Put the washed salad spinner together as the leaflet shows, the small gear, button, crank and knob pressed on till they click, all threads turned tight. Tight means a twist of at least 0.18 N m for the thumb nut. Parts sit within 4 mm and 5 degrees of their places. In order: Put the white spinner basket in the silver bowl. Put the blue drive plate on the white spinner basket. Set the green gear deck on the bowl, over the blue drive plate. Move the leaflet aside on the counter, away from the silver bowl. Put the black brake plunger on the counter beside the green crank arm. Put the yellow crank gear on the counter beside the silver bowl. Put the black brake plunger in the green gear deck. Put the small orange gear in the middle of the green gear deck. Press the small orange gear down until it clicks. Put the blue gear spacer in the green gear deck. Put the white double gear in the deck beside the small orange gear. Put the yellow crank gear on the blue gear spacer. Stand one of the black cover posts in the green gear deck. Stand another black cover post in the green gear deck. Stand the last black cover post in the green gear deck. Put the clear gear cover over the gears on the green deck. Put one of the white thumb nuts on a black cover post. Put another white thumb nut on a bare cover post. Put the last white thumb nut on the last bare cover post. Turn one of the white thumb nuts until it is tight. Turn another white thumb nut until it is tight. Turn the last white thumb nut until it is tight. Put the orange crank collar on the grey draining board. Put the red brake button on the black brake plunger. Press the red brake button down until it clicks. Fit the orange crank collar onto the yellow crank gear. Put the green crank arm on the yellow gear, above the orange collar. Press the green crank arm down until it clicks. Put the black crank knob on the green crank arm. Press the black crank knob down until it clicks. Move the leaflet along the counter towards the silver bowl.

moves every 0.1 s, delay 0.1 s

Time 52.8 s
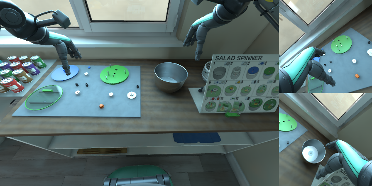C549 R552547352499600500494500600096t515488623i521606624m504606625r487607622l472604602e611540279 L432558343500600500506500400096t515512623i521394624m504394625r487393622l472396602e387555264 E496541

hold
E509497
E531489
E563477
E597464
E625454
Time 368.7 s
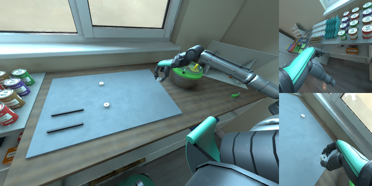C544 R539581374497600503435496576017t515529625i524562626m506561625r490543556l478542551e613539291 L368557233499600500590501457096t515512623i521394624m504394625r487393622l472396602e402572166 E465535

R522487525500519499500t502515496
R522487525501518499500t502514496m500495498
R522488524501518500500t502516496m500495498
R522488524501518500500t502518495i498489496m500494498
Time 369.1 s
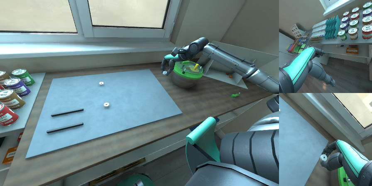C544 R548576385498600504456496590017t515529625i524562626m506561625r490543556l478542551e612537293 L368557233499600500590501457096t515512623i521394624m504394625r487393622l472396602e402572166 E465535

R521488524500518499500t501516496i499490497m500495498
R521487525500518499500t501515496
R521488525500518499500
R522488525500519500500t502517495i498490497m500494498
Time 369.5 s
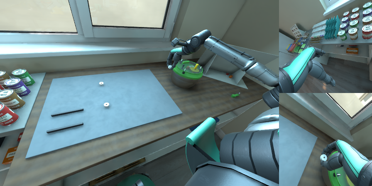C544 R557571395499600504481496598017t514529625i525561626m506561625r490543556l478542551e609535297 L368557233499600500590501457096t515512623i521394624m504394625r487393622l472396602e402572166 E465535

R522487525501518500500t503518494i497489496m500493497
R523487525501518499500t503519494
R524487527500518499500
R526487529500518499500i498488496m499493497
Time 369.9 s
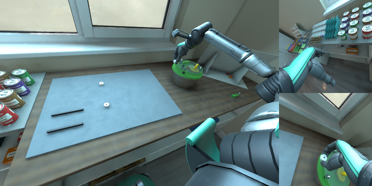C544 R566566406500600504507496600017t514529625i524561626m507561625r490543556l478542551e605532303 L368557233499600500590501457096t515512623i521394624m504394625r487393622l472396602e402572166 E465535

R527487531500518499500
R529488532501517499500
R529492533501516499500e474485522 Le500501500
R526499529501513499500
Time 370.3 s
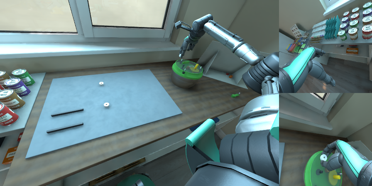C544 R578561419501600503532497595017t514529625i525561626m506561625r490543556l478542551e597528312 L368557233499600500590501457096t515512623i521394624m504394625r487393622l472396602e402572166 E465535

R521503524501510499500
R514510515
R507511508501502499500
R503508502t503516496i498489497m500495498
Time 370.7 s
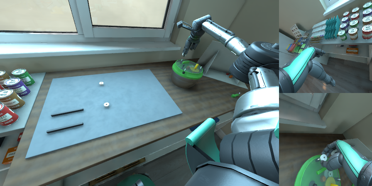C544 R585563427502600503543497590017t514529625i525561626m506561625r490543556l478542551e587524319 L368557233499600500590501457096t515512623i521394624m504394625r487393622l472396602e402572166 E465535

Rt502514496i498491497m500496498
R500500500500500500500
R500500500
Rm500496499
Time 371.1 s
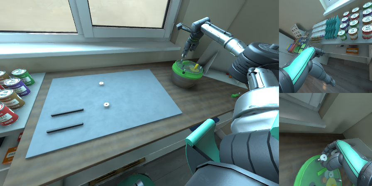C544 R586565428502600504543496590017t515529625i524562626m506561625r490543556l478542551e587525319 L368557233499600500590501457096t515512623i521394624m504394625r487393622l472396602e402572167 E465535

hold
hold
R499503500
R499507500
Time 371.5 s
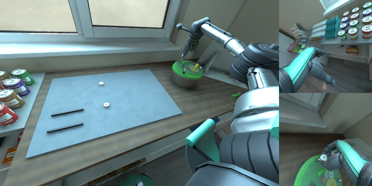C544 R586565428502600504543496590017t514529625i524562626m506561625r490543556l478542551e587525319 L368557233499600500590501457096t515512623i521394624m504394625r487393622l472396602e402572166 E465535

R498509499
R499508499
R500505500
R500504500
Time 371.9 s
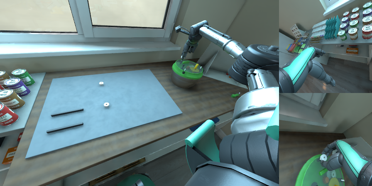C544 R585568427502600504543496590017t514529625i524562626m506561625r490543556l478542551e588526319 L368557233499600500590501457096t515512623i521394624m504394625r487393622l472396602e402572166 E465535

R500503500
R501503500
R501503500
R500503500
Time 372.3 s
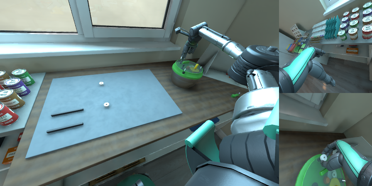C544 R586570428502600504543496590017t514529625i524562626m506561625r490543556l478542551e588526319 L368557233499600500590501457096t515512623i521394624m504394625r487393622l472396602e402572167 E465535

hold
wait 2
R500501500
R500502500t502510498i499492498
Rt501503499i500497499m500499499
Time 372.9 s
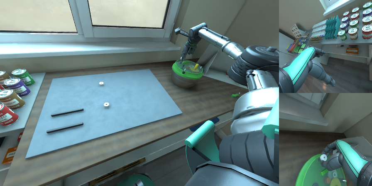C544 R585571428502600504543496590017t514529625i524562626m506561625r490543556l478542551e588526319 L368557233499600500590501457096t515512623i521394624m504394625r487393622l472396602e402572166 E465535

Rt500499500i500501500m500501500
Rt500499500i500502500m500502500
Rt500499500i499502500m500502500
Rt500498500i500503500m500503500
Rt500495500i500507500m500506500r500499501l500499501
Rt501493499i500508499m500507500r500497503l500500503
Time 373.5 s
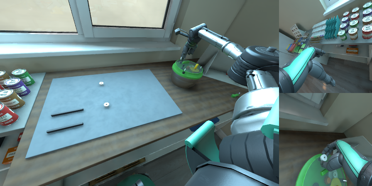C544 R585571428502600504543496590023t514527625i524564626m506564625r490543556l478542551e588526319 L368557233499600500590501457096t515512623i521394624m504394625r487393622l472396602e402572166 E465535

Rt501496499r500498506l500499504
Rt501499500i499502500l501497504
Rr500500503l501498504
Rr500500502l501499504
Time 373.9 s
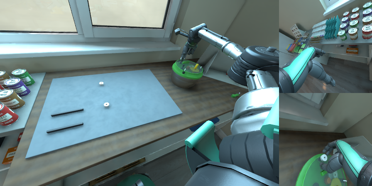C544 R585571428502600504543496590035t515521624i524572625m506571625r490540561l478540555e588526319 L368557233499600500590501457096t515512623i521394624m504394625r487393622l472396602e402572166 E465535

Rr500500502
Rr500500502l500500502
Rr500500502
R500498499t500498500i500502500m500502500r500500502
R500491499r500500502
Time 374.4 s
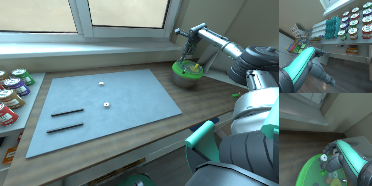C544 R585571428502600504543496590034t515522625i524571626m506571625r490540564l479539559e588526319 L368557233499600500590501457096t515512623i521394624m504394625r487393622l472396602e402572166 E465535

R499484499
R492483493
R483488487
R474495479
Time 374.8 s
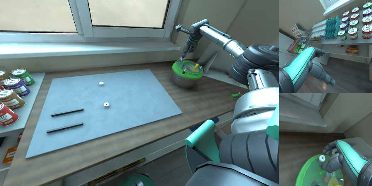C544 R584566426502600504543496590038t515520625i524573626m506573625r490540566l479539559e588525318 L368557233499600500590501457096t515512623i521394624m504394625r487393622l472396602e402572166 E465535

R466499474
R461503469500500501500
R457506466
R456507465
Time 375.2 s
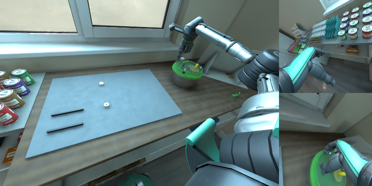C544 R571565416502600505543495590038t515520625i524573626m506573625r490540566l479539559e595527313 L368557233499600500590501457096t515512623i521394624m504394625r487393622l472396602e402572166 E465535

R456507465499500500500
R456507465e501499500
R456507465e498497503
R455507465e495496505
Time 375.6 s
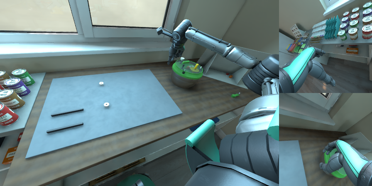C544 R553568402502600505544495590038t515520625i524573626m506573625r490540566l479539559e598529311 L368557233499600500590501457096t515512623i521394624m504394625r487393622l472396602e402572166 E465535

R456508465e492496508
R456507465
R455507465
R455507465
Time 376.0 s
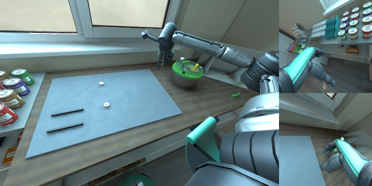C544 R535571387501600505543495590038t515520625i524573626m506573625r490540566l479539559e595527313 L368557233499600500590501457096t515512623i521394624m504394625r487393622l472396602e402572166 E465535

R456507466
R456507466e475491516
R456507465e472490516
R456506465e468490516
